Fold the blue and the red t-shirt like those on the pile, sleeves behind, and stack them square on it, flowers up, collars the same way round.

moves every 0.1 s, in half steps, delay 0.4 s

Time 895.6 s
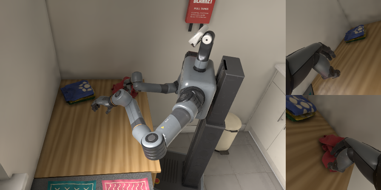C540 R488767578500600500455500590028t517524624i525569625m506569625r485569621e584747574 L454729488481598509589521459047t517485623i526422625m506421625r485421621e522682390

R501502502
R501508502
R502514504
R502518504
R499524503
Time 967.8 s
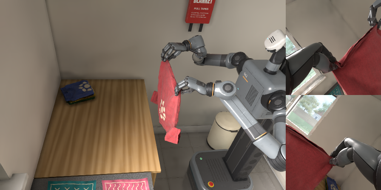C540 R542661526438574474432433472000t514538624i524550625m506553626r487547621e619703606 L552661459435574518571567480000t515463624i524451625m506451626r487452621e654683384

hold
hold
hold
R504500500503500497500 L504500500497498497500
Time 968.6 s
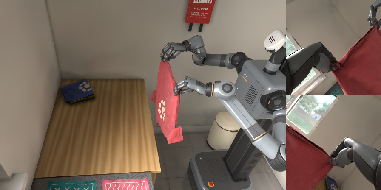C540 R541662526438574474431433472000t514538624i524550625m506553626r487547621e619704606 L551662459436574518571567480000t515463624i524451625m506451626r487452621e654683384

R520524506516504482500 L519524509482492480500
R520530506518504481500 L521530508479492479500
R520536506517502479500 L521534508480492476500
R520546506512502479500 L521544508489494476500
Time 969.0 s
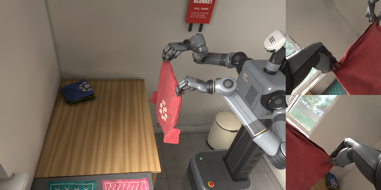C540 R544663527443580480426440469000t515538624i524551625m506553626r487547621e618700607 L554663459442580511577559477000t515463624i524451625m506451626r487452621e652678384

R520558506505500478500 L522558505497498479500
R520570506503500479500 L521570503502500479500
R517576503504500480500 L517576503503500479500
R508576503503500483500 L510576502503500483500
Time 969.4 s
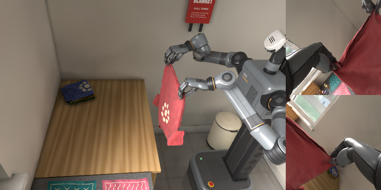C540 R548670529455589492418455465000t515538624i524551625m506553626r487547621e616696608 L558670461455589495587542475000t515463624i524451625m506451626r487452621e647674386

R501576502500500487500 L503576501501500488500e511520495
R498574501500500491500 L500574500500500491500
R500574500500500491500 L500574500500500491500
R501574502502500490500 L500576500502500490500
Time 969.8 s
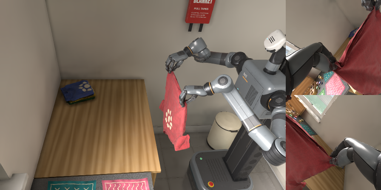C540 R553685530469595496412470464000t515538624i524551625m506553626r487547621e620699609 L563685462470595495593528476000t515463624i524451625m506451626r487452621e648677386

R499576503503500492500 L497576499501500493500
R498576501501500493500 L497576499501500493500
R498574501 L497574499
R496574502501500497500 L497574499500500496500
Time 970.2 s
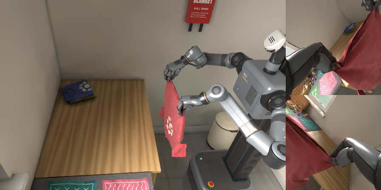C540 R553702530478597496409478464000t515539624i524551625m506553626r487547621e625706611 L564702462478597496595521476000t515462624i524451625m506451626r487452621e649683386

R496576502501500497500 L497574499
R494576501501500497500 L493576499
R491574500499500498500 L490574498501500497500e505528506
R489568500499500498500 L489568496e503524507
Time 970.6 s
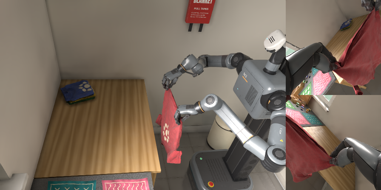C540 R553718531483598497408483464000t515539624i524551625m506553626r487547621e630711611 L563718463483599497596516477000t515462624i524451625m506451626r487452621e651690387

R491556500 L491556495e503522507
R494542501 L495544498
R496528500500500500500 L495530498500500500500
R498514501 L497516497
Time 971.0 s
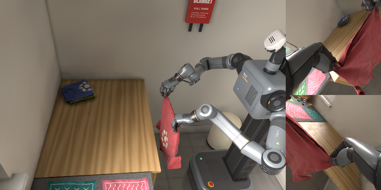C540 R552735530485599498408485463000t515539624i524551625m506553626r487547621e635716611 L562735463486599498596513477000t515462624i524451625m506451626r487452621e652697388

hold
hold
hold
hold
